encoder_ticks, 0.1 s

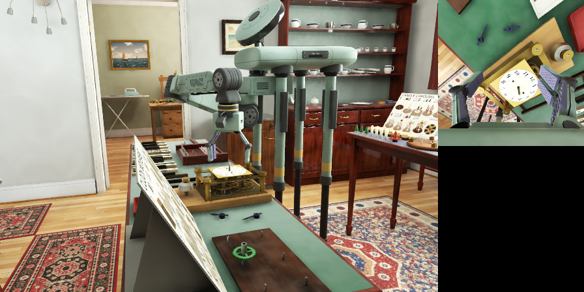R joints -15 111 -83 96 -68 94 58, 428 463 160, -1 -1 -100, 82 -57 0, 103. Torso joints 617. Base. Camera 694 1397 415, -24 -95 -22, -97 25 -2
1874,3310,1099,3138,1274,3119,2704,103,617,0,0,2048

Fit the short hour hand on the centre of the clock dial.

1837,3323,1061,3064,1275,3108,2965,67,617,0,0,2048
